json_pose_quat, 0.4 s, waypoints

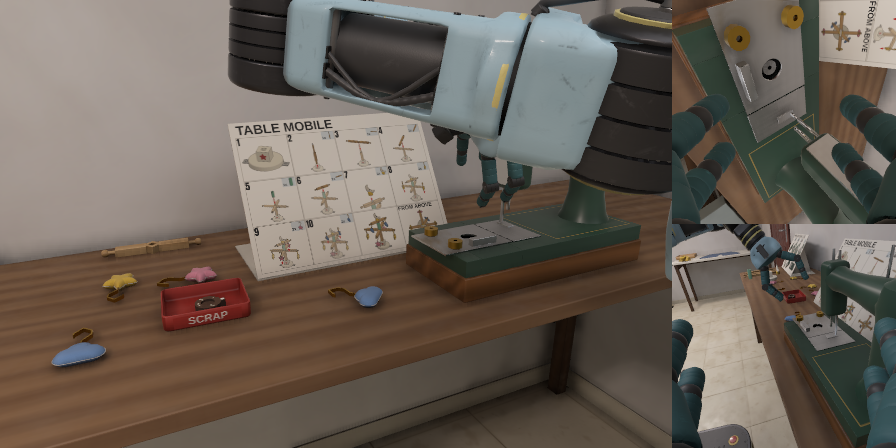R 369 -337 265, 19 98 -7, 98 -20 -9, 112, tips 19 -66 131, 19 66 131, -19 66 131, -19 -66 131. L 463 60 198, 54 -25 -81, 82 -8 57, 70, tips 19 43 131, 19 -43 131, -19 -43 131, -19 43 131. Camera -162 516 370, 90 -31 -31, -33 -94 -2
{"right": {"position": [0.369, -0.337, 0.265], "rotation": [0.456, -0.584, -0.440, -0.507], "gripper": 0.112, "thumb": [0.019, -0.066, 0.131], "index": [0.019, 0.066, 0.131], "middle": [-0.019, 0.066, 0.131], "ring": [-0.019, -0.066, 0.131]}, "left": {"position": [0.463, 0.060, 0.198], "rotation": [0.281, 0.723, 0.617, 0.130], "gripper": 0.070, "thumb": [0.019, 0.043, 0.131], "index": [0.019, -0.043, 0.131], "middle": [-0.019, -0.043, 0.131], "ring": [-0.019, 0.043, 0.131]}}

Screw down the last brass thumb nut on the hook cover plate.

{"done": true}
